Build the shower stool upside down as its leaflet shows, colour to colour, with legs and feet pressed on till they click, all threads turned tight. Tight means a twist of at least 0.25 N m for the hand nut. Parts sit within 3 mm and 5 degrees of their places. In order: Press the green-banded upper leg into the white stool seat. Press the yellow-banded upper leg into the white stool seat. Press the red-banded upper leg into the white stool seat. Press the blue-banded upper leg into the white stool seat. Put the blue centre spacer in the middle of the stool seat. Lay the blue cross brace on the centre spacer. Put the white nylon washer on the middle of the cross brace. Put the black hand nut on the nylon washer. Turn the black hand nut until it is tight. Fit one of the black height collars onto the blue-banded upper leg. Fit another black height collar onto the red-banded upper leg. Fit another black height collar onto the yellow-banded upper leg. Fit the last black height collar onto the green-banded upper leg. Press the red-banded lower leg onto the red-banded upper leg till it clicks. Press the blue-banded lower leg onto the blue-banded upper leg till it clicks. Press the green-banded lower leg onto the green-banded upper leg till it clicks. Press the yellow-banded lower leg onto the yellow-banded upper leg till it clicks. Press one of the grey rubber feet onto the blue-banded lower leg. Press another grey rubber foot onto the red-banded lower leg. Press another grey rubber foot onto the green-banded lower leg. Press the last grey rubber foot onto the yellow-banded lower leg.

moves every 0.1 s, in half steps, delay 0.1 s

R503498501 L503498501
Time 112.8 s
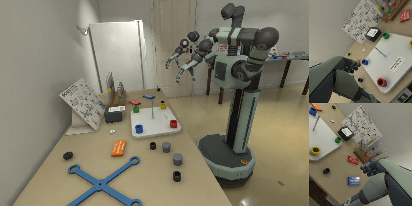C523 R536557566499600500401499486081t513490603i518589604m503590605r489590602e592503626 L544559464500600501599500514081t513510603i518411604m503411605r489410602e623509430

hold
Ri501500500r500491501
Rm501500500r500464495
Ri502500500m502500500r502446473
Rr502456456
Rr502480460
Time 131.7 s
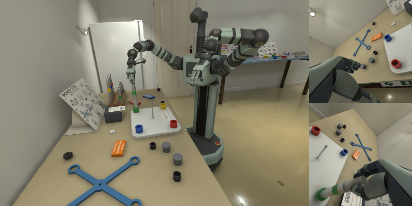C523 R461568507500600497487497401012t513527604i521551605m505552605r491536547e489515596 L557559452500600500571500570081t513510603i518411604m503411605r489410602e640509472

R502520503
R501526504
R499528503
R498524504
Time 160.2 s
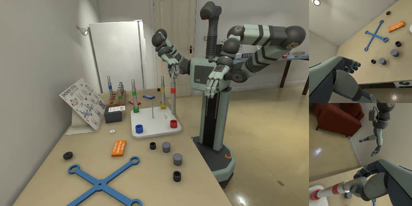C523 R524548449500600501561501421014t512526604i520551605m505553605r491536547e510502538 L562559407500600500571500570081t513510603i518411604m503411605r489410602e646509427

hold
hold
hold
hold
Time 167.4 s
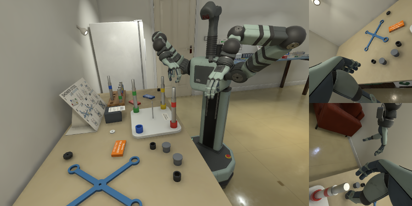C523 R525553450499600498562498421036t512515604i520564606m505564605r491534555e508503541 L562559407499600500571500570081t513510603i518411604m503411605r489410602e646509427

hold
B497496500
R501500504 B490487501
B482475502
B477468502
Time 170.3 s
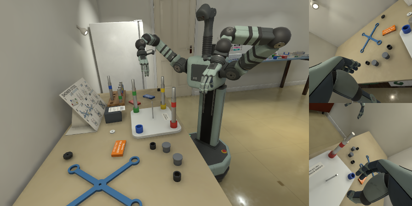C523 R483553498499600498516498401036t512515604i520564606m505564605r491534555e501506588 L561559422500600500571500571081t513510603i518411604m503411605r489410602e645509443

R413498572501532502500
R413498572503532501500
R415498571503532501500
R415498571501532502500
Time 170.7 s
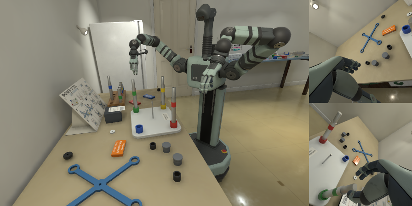C523 R465553512499600498493498400036t512515604i520564606m505564605r491534555e502509596 L561559423500600500571500571081t513510603i518411604m503411605r489410602e645509443

R413498572501534502500e495512511
R416498572500532500500
R415500571500532500500
R415498571503532501500
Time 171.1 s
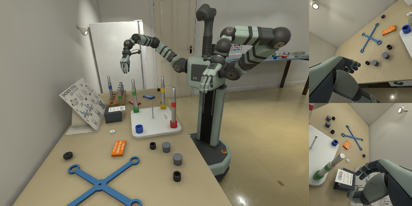C523 R447553527500600499470498405036t512515604i520564606m505564605r491534555e502511599 L561559423500600500571500571081t513510603i518411604m503411605r489410602e644509443

R415498571503532501500
R416498569501532502500
R415498571501532502500
R416498569501532502500
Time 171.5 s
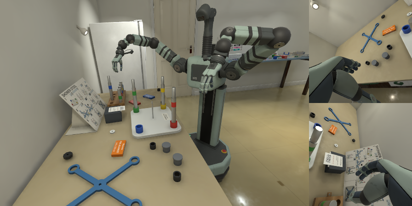C523 R428553542500600499449499414036t512515604i520564606m505564605r491534555e500512596 L561559422500600500571500571081t513510603i518411604m503411605r489410602e644509443

R415498571501532502500
R415500571500532500500
R420508565500530500500
R428520557501528502500
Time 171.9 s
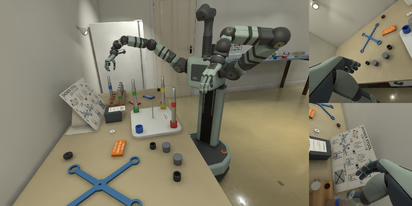C523 R410553556500600499431500428036t512515604i520564606m505564605r491534555e494515586 L561559423500600500571500571081t513510603i518411604m503411605r489410602e644509443

R456530539501518502500
R482536519501508502500
R497524507
hold
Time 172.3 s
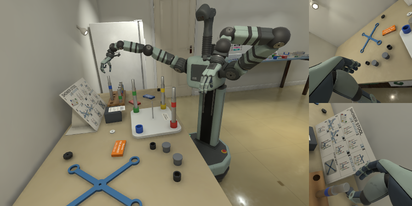C523 R399560565501600500422501438036t512515604i520564606m505564605r491534555e488524581 L560559423500600500571500571081t513510603i518411604m503411605r489410602e645509443

R504498499
hold
hold
hold
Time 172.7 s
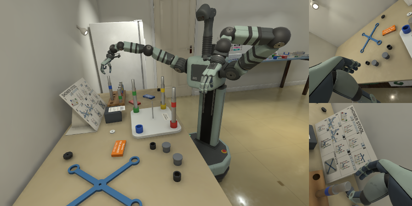C523 R399561565500600500422500438036t512515604i520564606m505564605r491534555e488524581 L561559423500600500571500571081t513510603i518411604m503411605r489410602e645509443

hold
hold
R507496500
hold
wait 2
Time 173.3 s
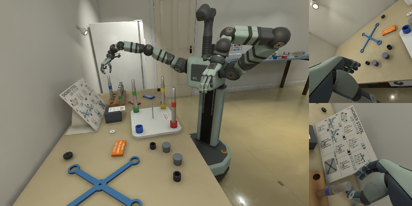C523 R400561565500600500421500438036t512515604i520564606m505564605r491534555e488524582 L561559423500600500571500571081t513510603i518411604m503411605r489410602e645509443

hold
R503516498500502500500
R506532498
R506544501
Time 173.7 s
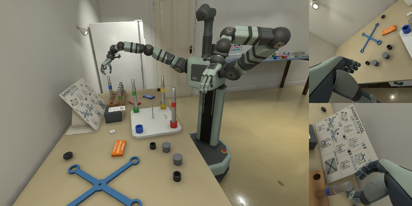C523 R400563565500600500421500439036t512515604i520564606m505564605r491534555e488524582 L561559422500600500571500571081t513510603i518411604m503411605r489410602e645509443

R506544501
R503540501
R503530501t500501500i500498500m500498500
R504516499t500505500i500494500m500495500
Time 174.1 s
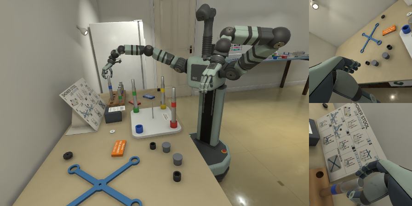C523 R400572565500600500421500439036t512515604i520564606m505564605r491534555e488525587 L561559423500600500571500571081t513510603i518411604m503411605r489410602e645509443

Rt500508500i500491500m500492500
Rt500511500i500489500m500490500
R503496501t500510500i500494500m500490500
Rt500505501i500494500m500495500
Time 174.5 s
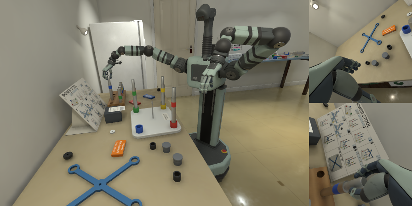C523 R400574565500600500421500439018t512524604i520553606m505555605r491534555e488526589 L561559423500600500571500571081t513510603i518411604m503411605r489410602e645509443

Rt500499500i500498500m500499500
Rt501505498i499495498m500497498r500500499
Rt502512495i499494497m500495497r500500497
Rt502516495i498493497m500494497
Rt501510497i499496498m500497498
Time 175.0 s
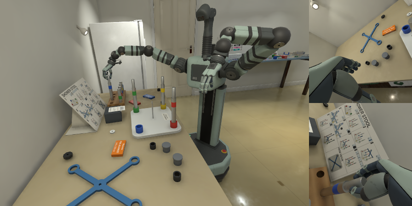C523 R400573565500600500421500439015t512524604i520551605m505552605r491534554e488526588 L561559423500600500571500571081t513510603i518411604m503411605r489410602e645509443

R504488499i499495499r500500498
R504476499r500500498
R503454498m500496499r500500498e497494473
R503434498e495492460
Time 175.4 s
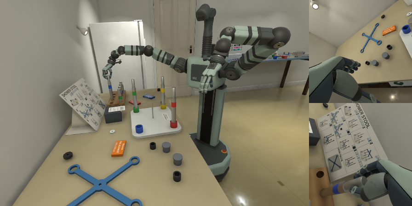C523 R400572565500600500421500439015t513525604i520552605m505553605r491534551e488525588 L561559423500600500571500571081t513510603i518411604m503411605r489410602e645509443

R506426494t501510497i499494498m500495498r500501498e497490456
R511424488500498500500t501512497i499493498m500494498e500490457
R522418471500496500500t501513496i498492497m499493497r500501498e504484455
R531410453500492500500r500501498
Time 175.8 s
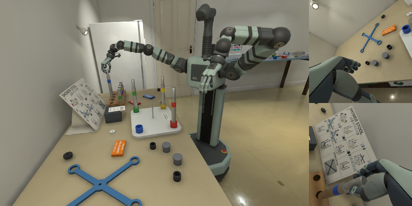C523 R400558564500600500421500438014t513525604i520551605m506553605r491535549e488523580 L561559423500600500571500571081t513510603i518411604m503411605r489410602e645509443

R538406441500490500500
R540408438500488500500m500494498r500501499
R545424427500486500500
R551448418500486500500
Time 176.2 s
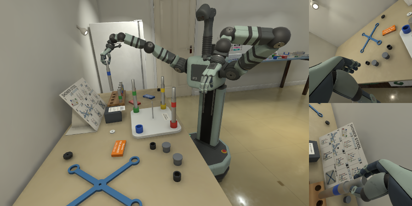C523 R407539553500600500426500433014t512525604i519551605m504552605r491536547e491518571 L561559423500600500571500571081t513510603i518411604m503411605r489410602e645509443

R558476409497484499500
R561500404499482498500e529464493
R561514404500482500500e522474497
R562516402500482500500
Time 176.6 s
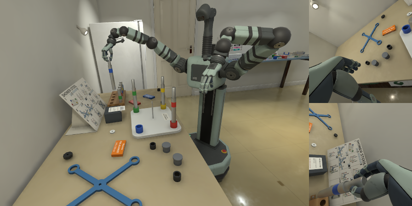C523 R417533534500600499434500425014t512525604i519551605m505552605r491536547e497509568 L561559422500600500571500571081t513510603i518411604m503411605r489410602e645509443

R560516403500482500500
R560516403500482500500
R562516402500482500500
R560516403500482500500
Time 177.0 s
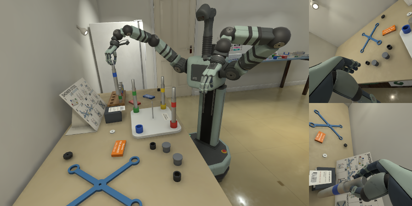C523 R430537513500600500444500417014t512525604i519551605m505552605r491536547e500506567 L561559422500600500571500571081t513510603i518411604m503411605r489410602e645509443

R560516403497482499500
R562516402497482499500
R560514403500482500500
R560516403500482500500
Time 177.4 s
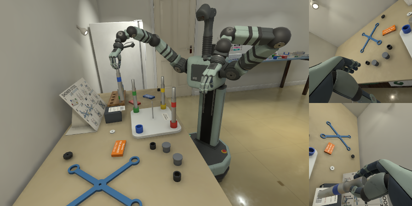C523 R442540493500600500455500411014t512525604i519551605m505552605r491536547e501506562 L561559422500600500571500571081t513510603i518411604m503411605r489410602e645509443

R560516403500482500500
R559516404497482499500t500513496i499493498
R559514404497482499500
R560516403499482498500e519530416
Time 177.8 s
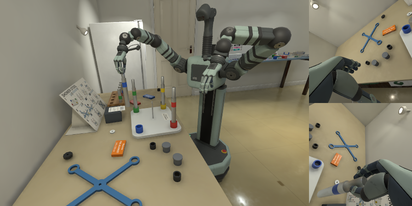C523 R454544472500600500467500406014t512525604i520551605m505552605r491536547e504507550 L561559422500600500571500571081t513510603i518411604m503411605r489410602e645509443

R560516403500482500500e526538409
R560518405500482500500e533544409
R557524412498484501500e535550415
R551532421498486501500e530556422
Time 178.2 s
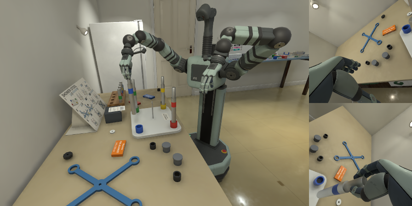C523 R466547451500600500480500402014t512525604i520551605m505552605r491536547e509514532 L561559422500600500571500571081t513510603i518411604m503411605r489410602e645509443

R532540450498490501500
R514542481
R504528499499498498500
hold
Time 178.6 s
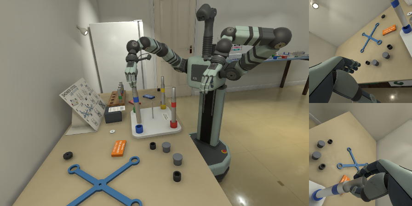C523 R473555439500600500487500401014t512525604i520551605m505552605r491536547e513521523 L561559422499600501571500571081t513510603i518411604m503411605r489410602e645509443

hold
hold
hold
hold
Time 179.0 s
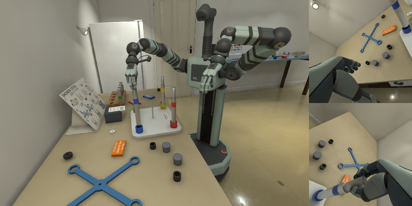C523 R473556439500600500487500401014t512525604i520551605m505552605r491536547e512521523 L561559422499600500571500571081t513510603i518411604m503411605r489410602e645509443

R500500507
R497502509
hold
hold
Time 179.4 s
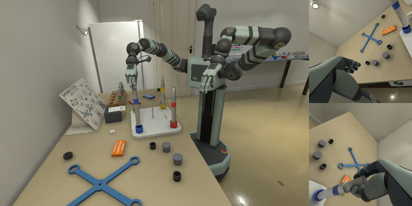C523 R473557439500600500487500401014t512525604i520551605m505552605r491536547e512521523 L561559422499600500571500571081t513510603i518411604m503411605r489410602e645509443

hold
hold
R502502503
R503506501
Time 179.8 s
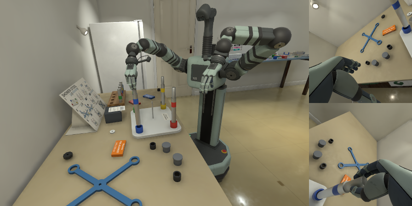C523 R472557440500600500487500401014t512525604i520551605m505552605r491536547e511521524 L561559422499600500571500571081t513510603i518411604m503411605r489410602e645509443

R503508501
R501508502
R501508502
R502508503
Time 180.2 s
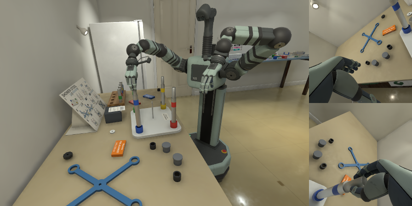C523 R473558439500600500487500401014t512525604i520551605m505552605r491536547e511522523 L561559422499600500571500571081t513510603i518411604m503411605r489410602e645509443

R502508503
R501508504
R501508504
R502506506
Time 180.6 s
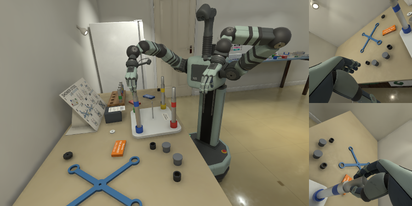C523 R473560439500600500487500401014t512525604i520551605m505552605r491536547e511522524 L561559422499600500571500571081t513510603i518411604m503411605r489410602e645509443

R502504506
hold
hold
R502500503
R502508506498500501500t502520492i499489496m500490495
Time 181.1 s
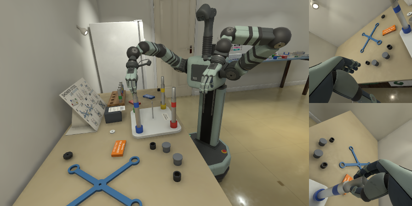C523 R473562439500600500487500401014t512525604i520551605m505552605r491536547e510522524 L561559422499600500571500571081t513510603i518411604m503411605r489410602e645509443

R503516508t503525489i498487495m500488494
R502520511497500502500t503527489i498485495m500486494
R504520509
R504520509497500499500
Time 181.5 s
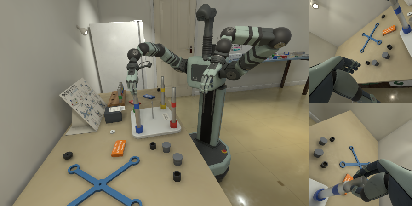C523 R473565439499600499487499401013t512526604i521550605m506552605r491536547e508521527 L561559422499600500571500571081t513510603i518411604m503411605r489410602e645509443

R503520508497500499500i496487495m498485493
R502520506
R502518503
R503526505
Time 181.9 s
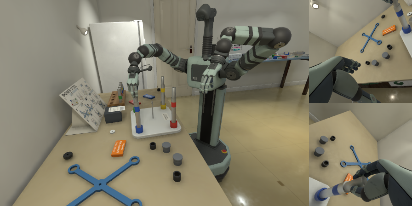C523 R473568440499600497487497401012t511526604i521549606m505552605r491536547e505521530 L561559422499600500571500571081t513510603i518411604m503411605r489410602e645509443

R501532504
R498532504
Rt505526489i497486494m501486494
R499518503
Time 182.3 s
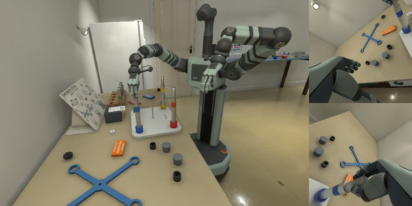C523 R473569440498600495487495401011t510526604i520549605m504552605r491536547e504522531 L561559423499600500571500571081t513510603i518411604m503411605r489410602e644509443

R499506503
R499500503
R501496504
R501494504
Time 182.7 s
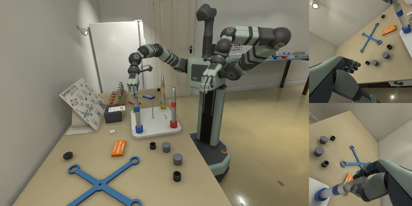C523 R473569440499600497487497401012t511526604i520549605m506552605r491536547e505522530 L561559422500600500571500571081t513510603i518411604m503411605r489410602e644509443

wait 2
Rt503521492i498489496m499489495
Rt501507498i499496499m499496499
R502496503t500499500i499500500m500501500
Ri499501500
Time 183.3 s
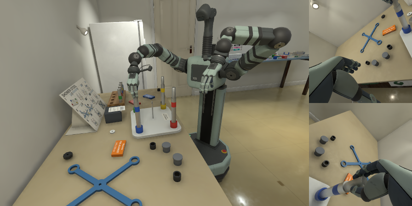C523 R473569440499600497487497401014t511525604i521550606m506553606r491536547e505521530 L561559422499600500571500571081t513510603i518411604m503411605r489410602e645509443

hold
Rt500500499i500501500m500501500
Rt500498499i500503499m500503499
R501498504t501494500i500509499m500506499r500499502
R501490504t501491501i499512499m500509500r500498505
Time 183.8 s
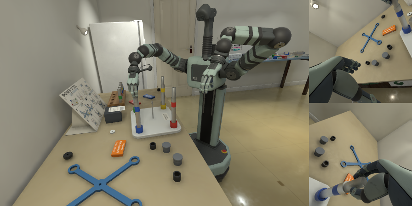C523 R473568440499600497487497401019t511523603i521553605m506556605r491536547e505521530 L561559422499600500571500571081t513510603i518411604m503411605r489410602e645509443

R501480504r500498506
R501464502t501496500i499505500m499504500r500499505
R501452504500502500500t501500500i500500501m499500500r500500504
R494446513500504500500t501497500i500502500m499503499
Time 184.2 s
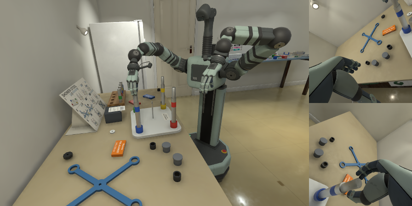C523 R473563440499600497487497401036t512515604i520564605m506564605r491534553e506520530 L561559422500600500571500571081t513510603i518411604m503411605r489410602e645509443

R485452529500508500500i500503500m500503500
R466472558500514500500
R449498586500522500500e458482571
R439516600500526500500
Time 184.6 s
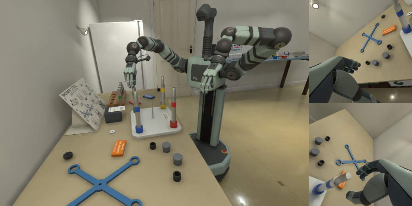C523 R469555448499600497480497402041t513512604i520567605m505567605r491534555e507515533 L561559422499600501571500571081t513510603i518411604m503411605r489410602e645509443

R437520601500526500500
R441522596500526500500
R443522595500526500500
R441522596502526499500
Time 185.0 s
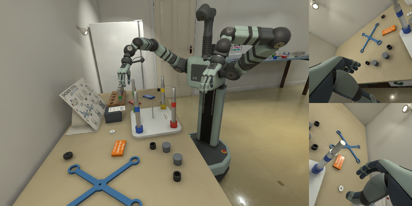C523 R456560468499600497461497408042t513512604i520567605m505567605r491534555e497513552 L561559422500600500571500571081t513510603i518411604m503411605r489410602e645509443

R441522596502524499500
R441522599502526499500
R443522595500526500500
R443522595501526502500e483520554
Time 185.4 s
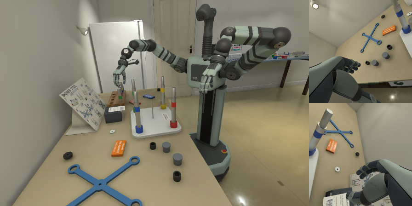C523 R443565488499600498445498417042t513512604i520567605m505567605r491534555e493515566 L561559422500600500571500571081t513510603i518411604m503411605r489410602e645509443

R446520588501524502500
R458516571502518499500
R469510551502512499500
R484504527500508500500
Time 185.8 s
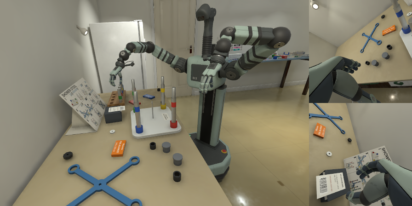C523 R433569504499600498433498426042t513512604i520567605m505567605r491534555e491518577 L561559423500600500571500571081t513510603i518411604m503411605r489410602e645509443

R497500509
hold
hold
hold
hold
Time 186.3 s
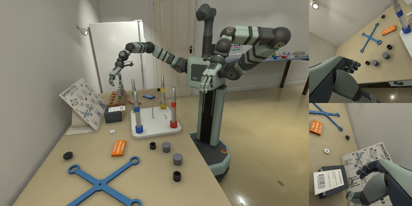C523 R431570506499600498431498427042t513512604i520567605m505567605r491534555e490519579 L561559422500600500571500571081t513510603i518411604m503411605r489410602e645509443

R504498499
R505496497
hold
hold
R501500502
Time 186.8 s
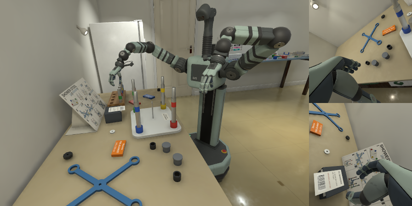C523 R432570506499600498431498427042t513512604i520567605m505567605r491534555e490518579 L561559422500600500571500571081t513510603i518411604m503411605r489410602e645509443

hold
B500501497
B502504486
B505509469
B509515453
B511519440
